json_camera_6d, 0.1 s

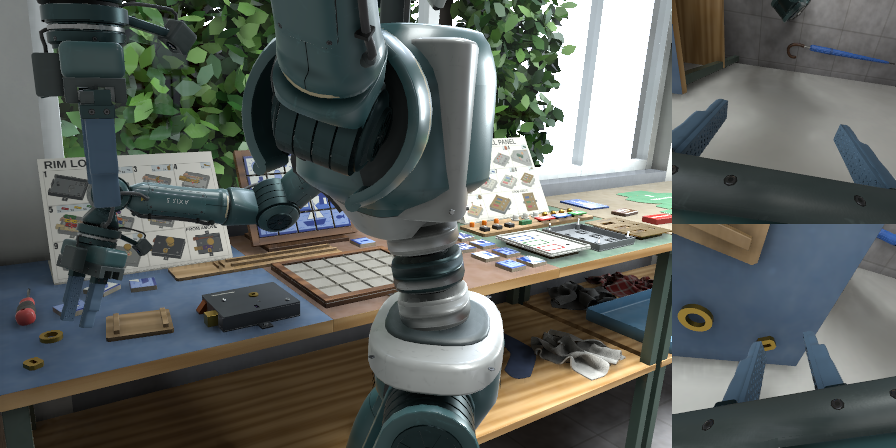R -424 153 904, -21 97 -8, 86 14 -49, 40. L -218 -40 513, -1 97 25, 43 23 -87, 110. Base. Camera 452, 2 -97 -25
{"right": {"position": [-0.424, 0.153, 0.904], "rotation": [0.469, 0.174, 0.866, 0.858, 0.142, -0.494], "gripper": 0.040}, "left": {"position": [-0.218, -0.040, 0.513], "rotation": [0.901, -0.101, 0.422, 0.434, 0.230, -0.871], "gripper": 0.110}, "base": [0.000, 0.000, 0.000]}

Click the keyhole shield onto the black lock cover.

{"right": {"position": [-0.466, 0.161, 0.885], "rotation": [0.464, 0.224, 0.857, 0.853, 0.147, -0.500], "gripper": 0.040}, "left": {"position": [-0.219, -0.040, 0.513], "rotation": [0.901, -0.102, 0.422, 0.434, 0.230, -0.871], "gripper": 0.110}, "base": [0.000, 0.000, 0.000]}
